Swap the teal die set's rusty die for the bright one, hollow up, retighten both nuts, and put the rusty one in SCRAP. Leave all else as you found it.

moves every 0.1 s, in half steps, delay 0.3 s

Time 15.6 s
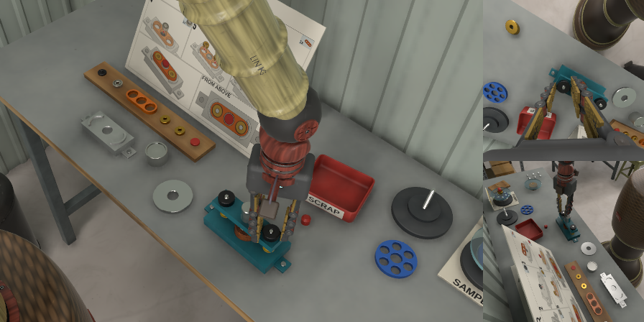C550 R520696375500600500409500542034e471538347

R501498497501620502500
R500498496500618500500
R499496498500618500500
R497496499500618500500
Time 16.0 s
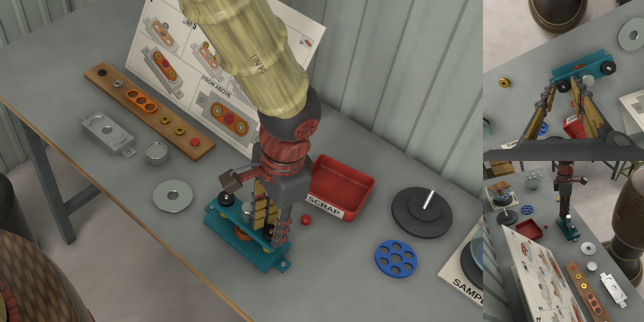C550 R520696375499600500477500597034e471538347

R499498498500620500500
R499498498500620500489
R499498498500618500500
R499496498500608500500
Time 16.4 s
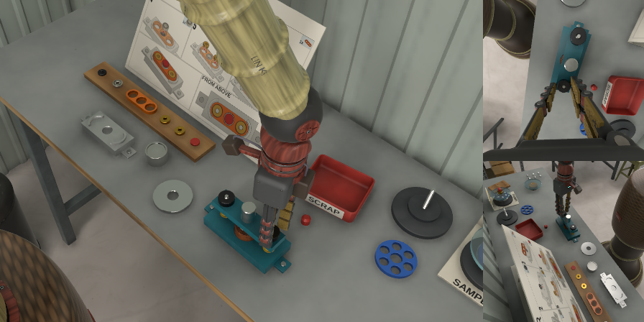C550 R520696375500600500570500572034e471538347

R498496497500562500500
R498496497500506500500
R499498498500448500500
R499498498500406500500
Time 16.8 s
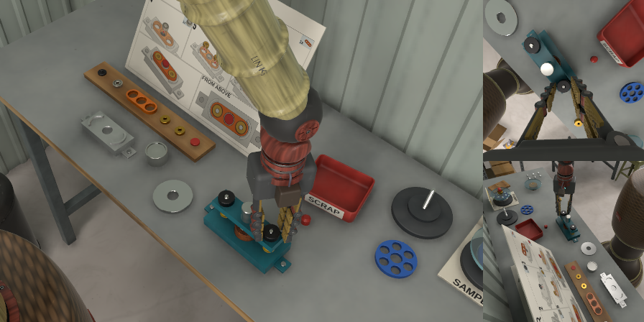C550 R520696375499600500600501508029e471538347

R499498498500388500493
R498498497500384500500
R498498497500384500500
R498498497500384500500
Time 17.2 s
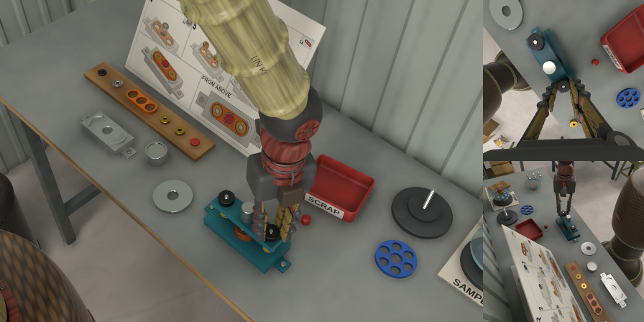C550 R520696375500600500585501553028e471538347

R498498497500384500500
R498498497500386500500
R497498495500386500500
R497498495500384500500
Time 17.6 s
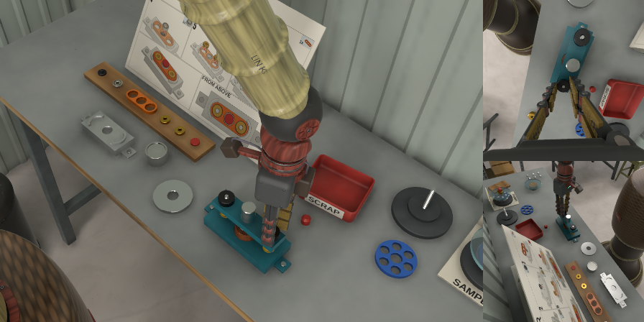C550 R521696376500600500514500599028e471538347

R497498495500384500500
R497498495500386500500
R497498495498386501500
R497498495498384501500
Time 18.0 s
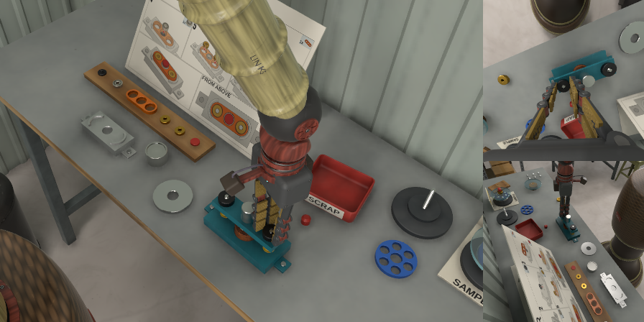C550 R521696376500600500433500574028e471538347

R499498494500384500500
R499498494500384500500
R499498494500384500500
R499498494499386498500
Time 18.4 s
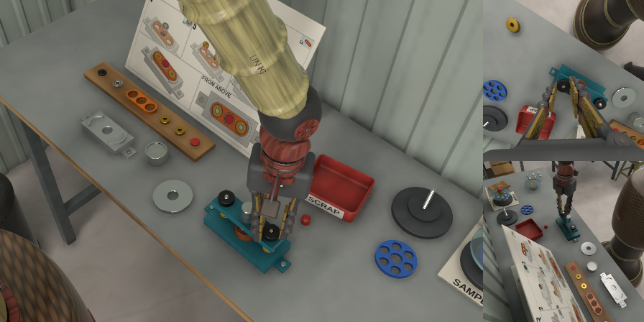C550 R520696376500600501401500486028e471538346

R499498494499386498500
R500498496499384498500
R500498496499384498500
R500498496500390500510
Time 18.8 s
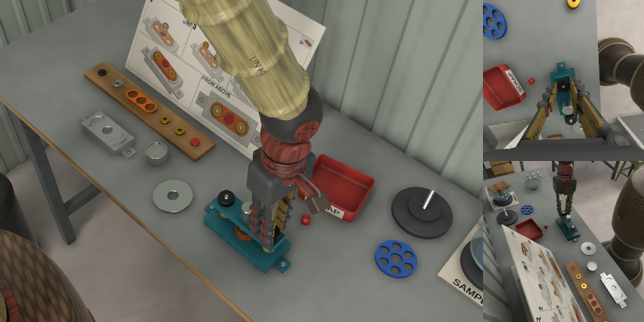C550 R520696376499600500437500422028e471538346

R500498496500422500506
R500498496500458500500
R500498496499482498500
hold
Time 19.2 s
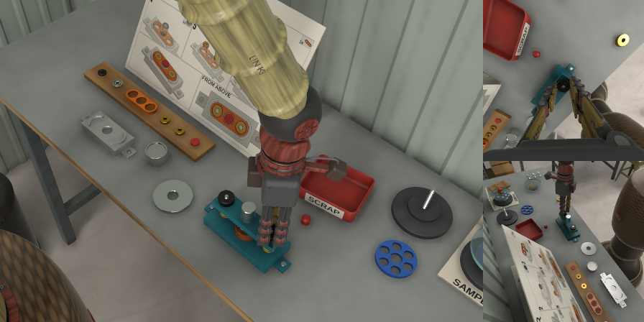C550 R520696376499600500519500402028e471538347

R499496498502500499500
hold
hold
hold
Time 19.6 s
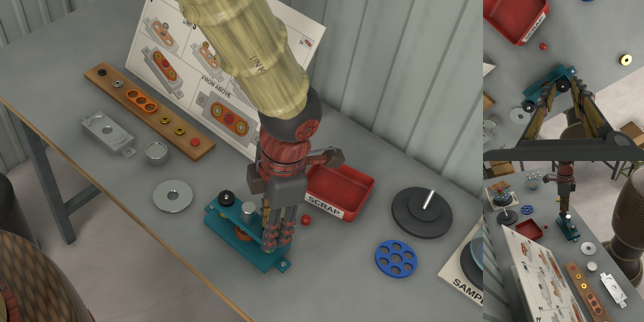C550 R520696375500600499527500404034e471538346

R501496497500550500500
R499496498500600500500
R499496498500618500500
R499498498500618500500
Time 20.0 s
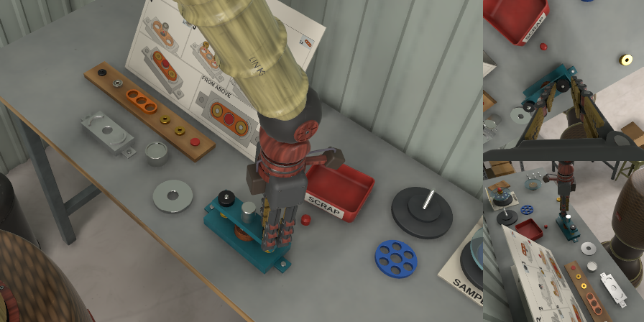C550 R520696375500600500522500402034e471538346

R499498498500618500500
R499498498500620500500
R499496498500620500500
R499496498501618502500
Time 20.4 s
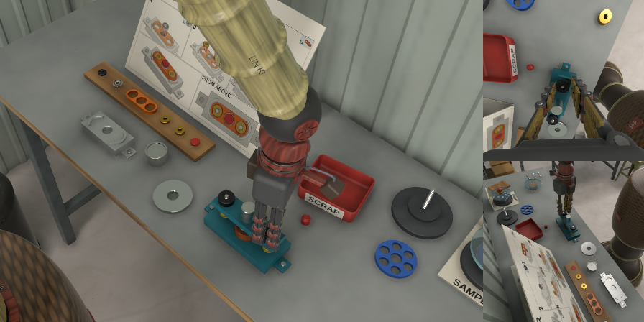C550 R520696375500600500431500428034e471538346

R499496498501618502500
R501498497500620500500
R499498498500620500500
R499498498500618500500
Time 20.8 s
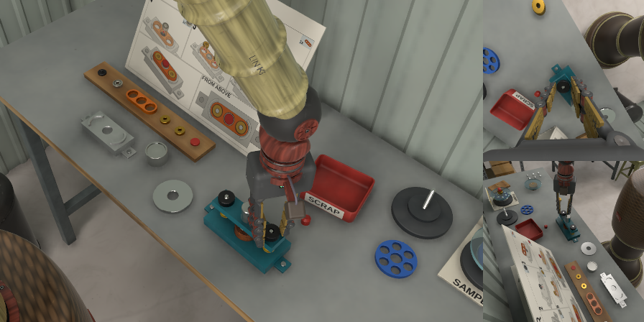C550 R520696375499600500400499498034e471538346

R499496498500618500500
R499496498500618500500
R498496497500620500500
R498498497500620500500
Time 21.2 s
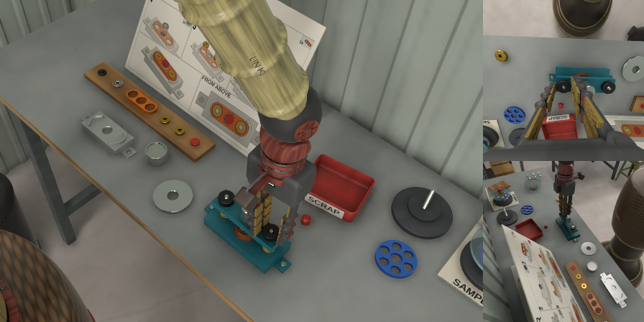C550 R520696375500600500445500584034e471538346

R499498498501618502500
R499496498501618502500
R499496498500620500500
R499498498500620500489
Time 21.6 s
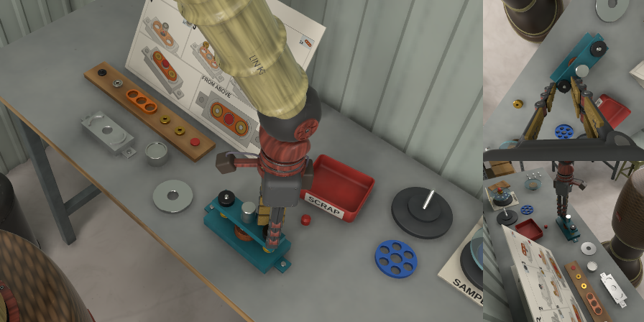C550 R520696375500600500521500598034e471538347

R499498498500618500500
R499496498500608500500
R499496498500562500500
R499496498500506500500
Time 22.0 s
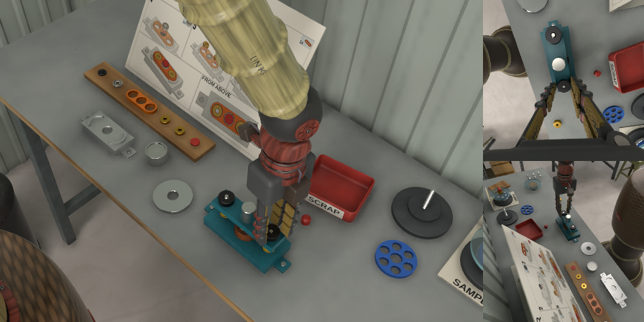C550 R520696375499600500590501544034e471539346

R499496498500448500500
R499496498500404500500
R499496498502386499493
R498496497502384499504
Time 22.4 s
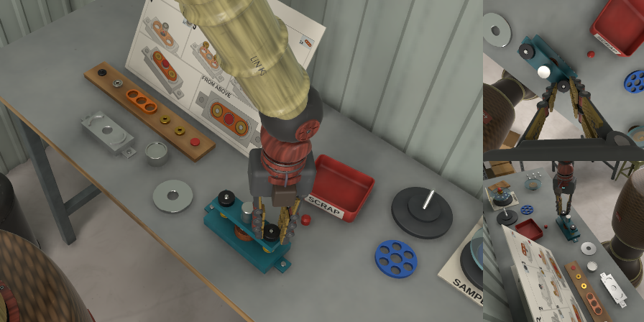C550 R520696375499600500599501516028e471538346

R498496497500386500500
R498496497500386500500
R498496497500384500500
R498496497500384500500
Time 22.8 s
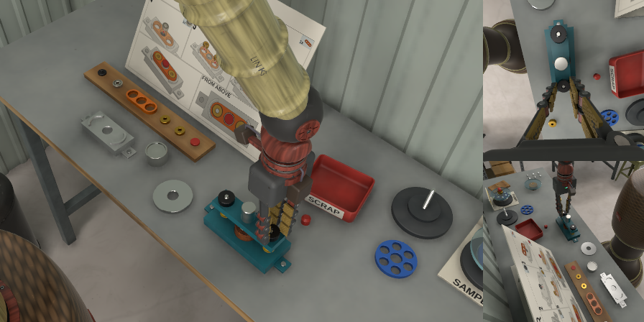C550 R521696375500600500554500584028e471538346

R498496497500386500500
R498496497500386500500
R497496495500384500500
R497496495500384500500
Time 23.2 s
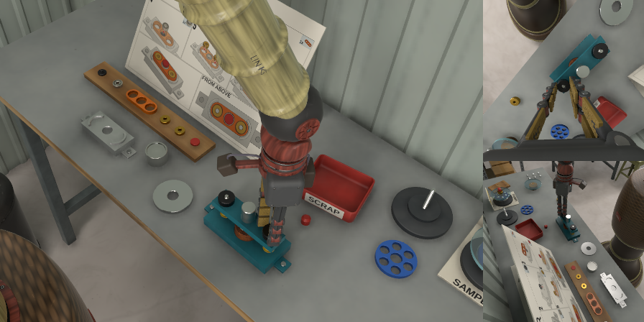C550 R521696376500600500471500596028e470538346

R497496495500384500500
R497496495500384500500
R497496495500386500500
R499496494497386499500
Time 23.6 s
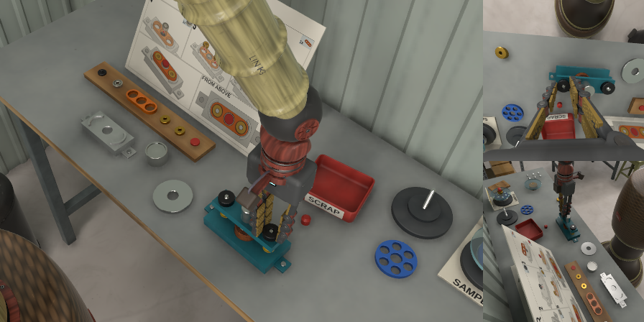C550 R521696376500600500408500539028e470538346

R499496494499384498500
R499496494500384500500
R499496494500384500500
R499496494499384498500
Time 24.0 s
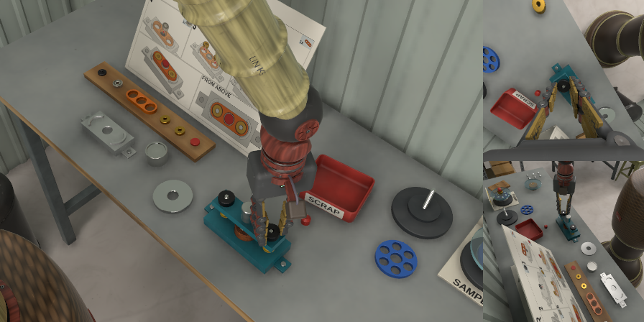C550 R520696376500600500410500455028e470538346

R500496496499386498500
R500496496500392500510
R500496496500422500506
R500496496499456498500
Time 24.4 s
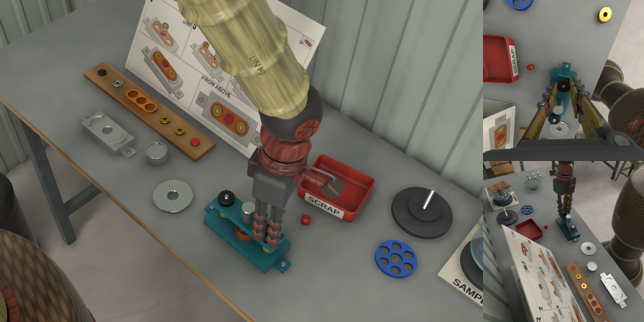C550 R520695376499600500477500403028e470538346

R500496496499482498500
R500498496500496500500
hold
hold
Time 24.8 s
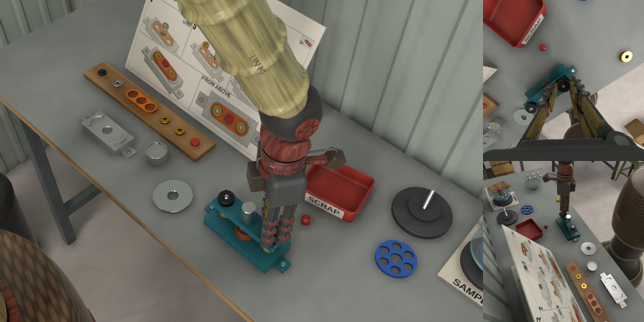C550 R520695375500600499526499404033e470538346

hold
R499496498
hold
hold
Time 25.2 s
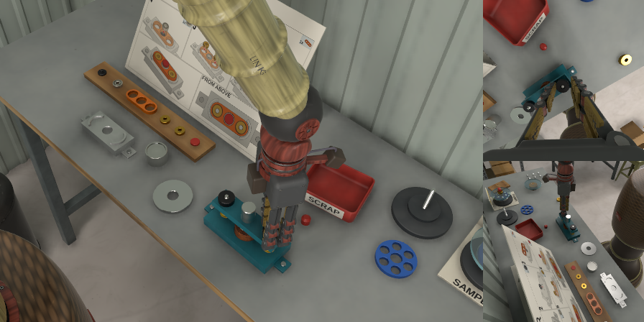C550 R520696375499600499526500404034e470539346

hold
R499498498500548500500
R499498498500598500500
R499496498500616500500
R499496498500618500500
R499496498500618500500
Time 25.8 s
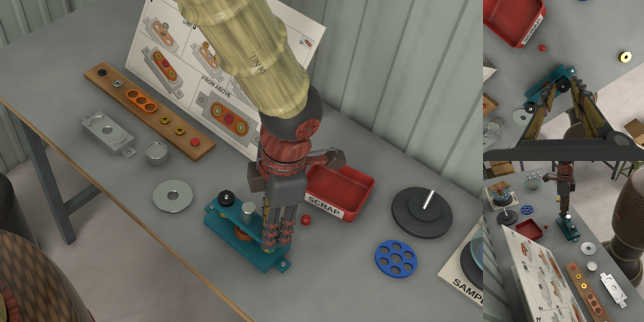C550 R520696375499600499491499400034e470539346

R499498498500618500500
R499498498500616500500
R498498497500616500500
R498496497500618500500
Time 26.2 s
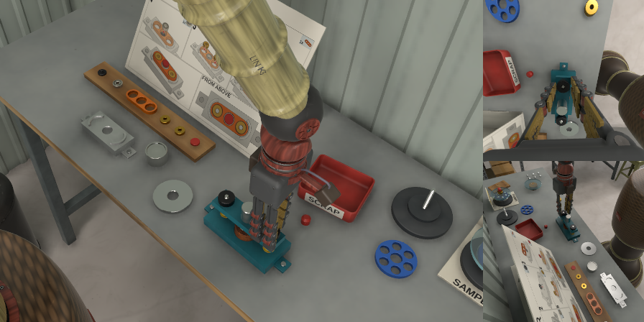C550 R520695375499600500424499435034e470539346

R501496497500618500500
R501496497500618500500
R499498498500618500500
R499498498500616500500
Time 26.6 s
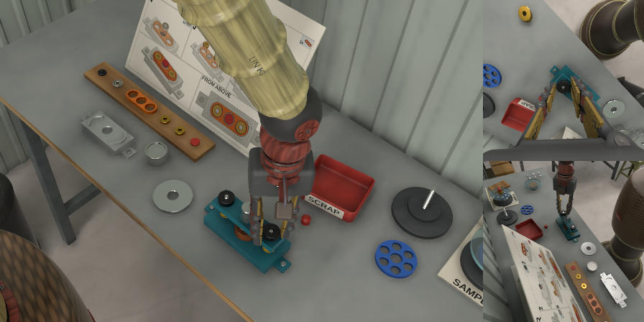C550 R520695375500600500402500518034e470538346

R499496498500616500500
R499496498500618500500
R499496498500618500500
R499498498501618502500
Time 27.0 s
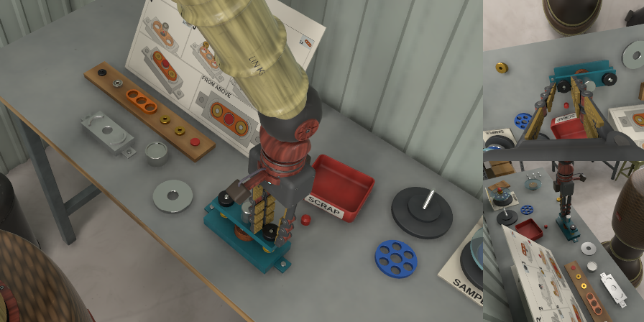C550 R520695375500600500462500592034e470538346

R499498498501618502500
R498496497500618500500
R499496498500616500500
R499496498500616500500
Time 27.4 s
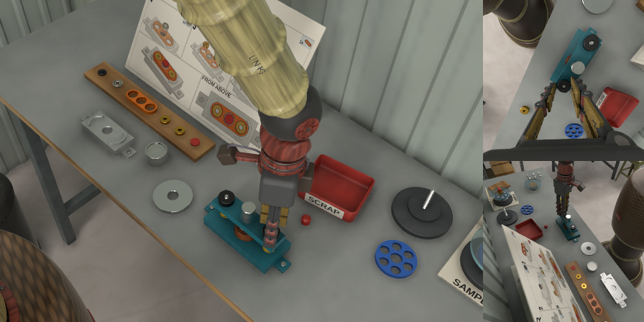C550 R520696375499600500548500588034e470539346

R499498498500618500500
R499498498500618500500
R499498498500618500486
R499496498500618500500
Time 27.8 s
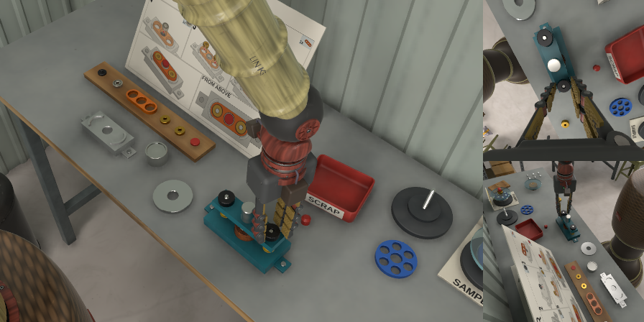C550 R520695375499600500598501519034e470539346

R498496497500608500500
R498496497500568500500
hold
hold
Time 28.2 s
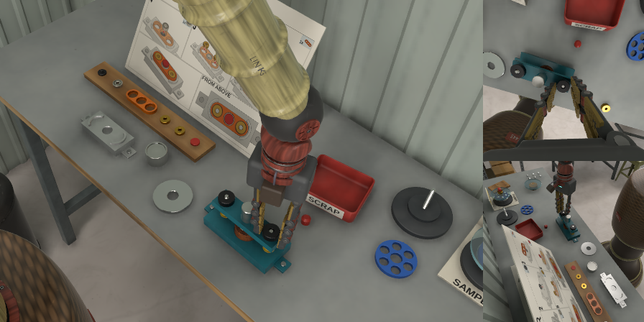C550 R520695375499600500583501445031e470538346

hold
hold
R502496499499500498490
hold
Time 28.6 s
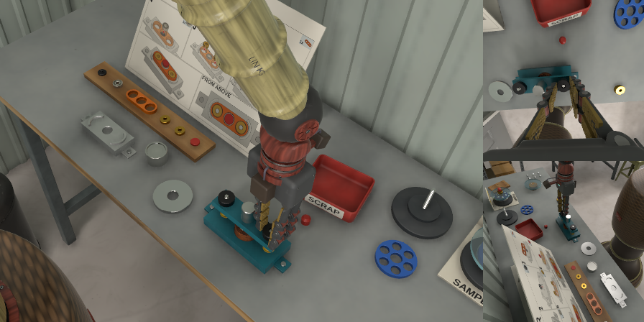C550 R520695375499600500571501429028e470538346

hold
R501496497502454499500
R501496497502408499500
R501496497499390498500
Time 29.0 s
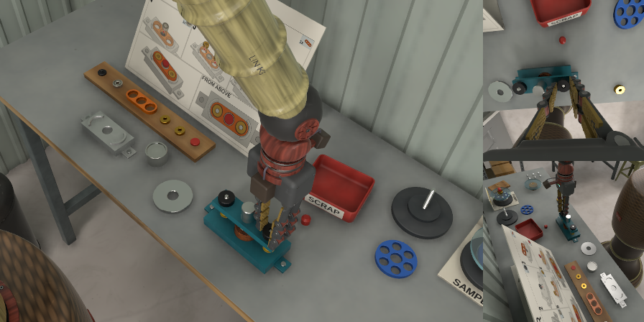C550 R520695375499600500571500429027e470539346

R502496499500388500500
R499496498502390499500
R499496498502390499500
R499496498500390500500
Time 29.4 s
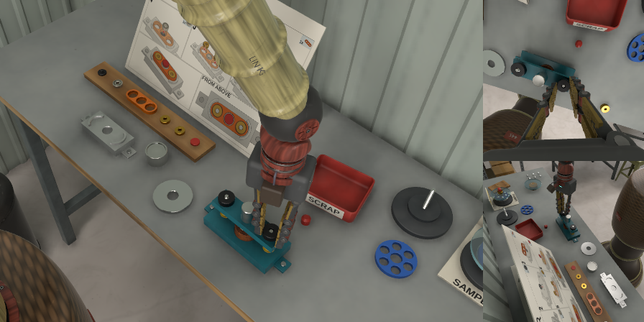C550 R520695375499600499600501497027e470539346

R497496499502390499500
R497496499502390499500
R496496498500390500500
R496496498500390500500
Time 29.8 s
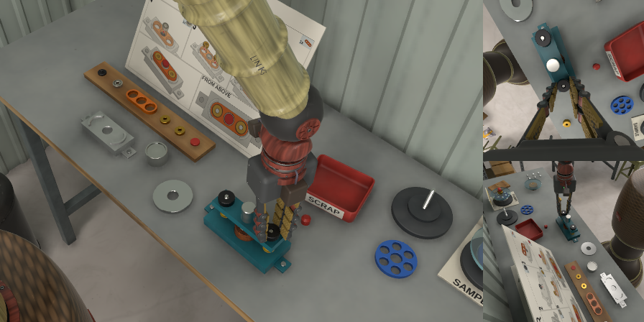C550 R521695375500600500570500572027e470538346

R496496498500390500500
R495496496500390500500
R495496496501390502500
R495496496498390501500
